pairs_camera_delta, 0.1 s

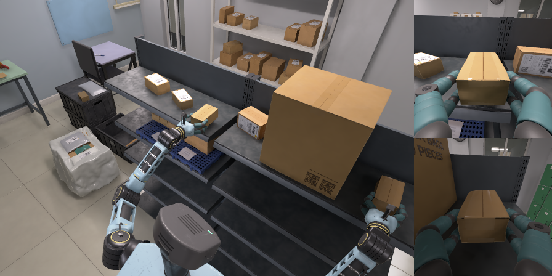R 624 235 904, 61 -39 69, 79 37 -49, 72, tips 19 -44 131, 19 44 131, -19 44 131, -19 -44 131. L -43 -82 1268, 57 -40 71, 81 37 -45, 72, tips 19 44 131, 19 -44 131, -19 -44 131, -19 44 131. Base. Camera 1161, 1 -76 -65

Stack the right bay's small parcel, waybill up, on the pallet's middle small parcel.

R: position x=-28 y=+18 z=-47 rotation rx=-0.7 ry=-4.4 rz=-11.8 grip=-15 thumb thumb_x=+0 thumb_y=+10 thumb_z=+0 index index_x=+0 index_y=-16 index_z=-1 middle middle_x=+0 middle_y=-16 middle_z=-1 ring ring_x=+0 ring_y=+16 ring_z=-1 | L: position x=+3 y=+41 z=-55 rotation rx=-0.1 ry=+10.1 rz=+5.2 grip=-15 thumb thumb_x=+0 thumb_y=-9 thumb_z=-1 index index_x=+0 index_y=+16 index_z=-1 middle middle_x=+0 middle_y=+16 middle_z=-1 ring ring_x=+0 ring_y=-16 ring_z=-1
